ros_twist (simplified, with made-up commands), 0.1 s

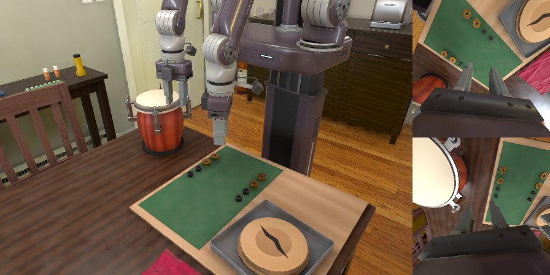R 416 -55 236, 1 -1 -100, -43 90 -1, 38. L 429 152 204, -1 -1 -100, 80 61 -1, 38. Base. Camera 895 634 597, -56 -65 -51, -75 67 -3

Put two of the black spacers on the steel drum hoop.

right_twist: {linear: {x: 0.069, y: 0.145, z: -0.221}, angular: {x: -0.02, y: 0.00, z: -0.49}}
right_gripper: {position: 0.038}
left_twist: {linear: {x: -0.029, y: 0.164, z: -0.172}, angular: {x: 0.00, y: -0.08, z: 1.33}}
left_gripper: {position: 0.038}
cmd_vel: {linear: {x: 0.000, y: 0.000}, angular: {z: 0.00}}
